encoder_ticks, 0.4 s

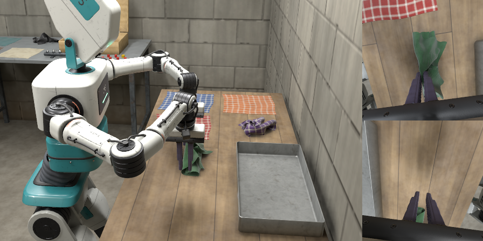R joints 85 44 -76 109 94 -92 -20, 436 -143 122, 2 17 -98, -100 10 0, 20. L joints 91 32 -89 102 91 -91 -25, 443 111 86, 0 0 -100, 100 -9 0, 8. Torso joints 330. Base. Camera 432 -1441 876, -1 91 -41, 100 1 0
3017,2551,1181,3285,3112,1006,1821,20,3080,2407,1035,3208,3084,1010,1763,8,330,0,0,2048

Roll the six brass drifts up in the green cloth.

3017,2551,1181,3286,3112,1006,1821,20,3092,2417,1046,3233,3099,996,1780,5,331,0,0,2048
